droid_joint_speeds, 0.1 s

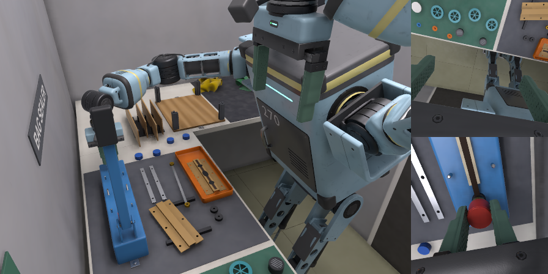R joints 102 33 -87 71 84 -87 -53, 595 -245 944, 0 0 -100, 100 1 0, 28. L joints 170 52 -105 101 134 -115 54, 335 289 1344, 0 0 -100, 0 -100 0, 110. Torso joints 466. Base. Camera 592 634 1529, -31 -79 -53, -93 37 -1

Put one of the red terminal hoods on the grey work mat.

[0.08, 0.07, 0.05, 0.13, 0.03, -0.11, 0.05, 1.00, 0.01, 0.01, 0.00, 0.01, 0.00, 0.00, 0.00, 0.00, 0.000, 0.000, 0.000, 0.00]
